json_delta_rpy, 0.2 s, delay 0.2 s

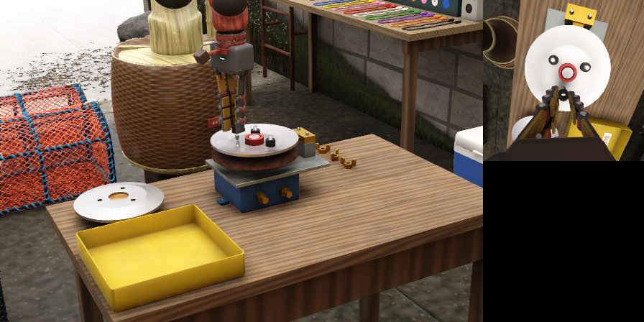R 633 -279 189, 0 0 -100, 100 1 0, 20. Base. Camera 1846 -1271 727, -71 59 -37, 65 76 -4

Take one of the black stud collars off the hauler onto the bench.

{"arm": {"position": {"x": -0.4, "y": 1.3, "z": 0.5}, "grip": 0.00}}
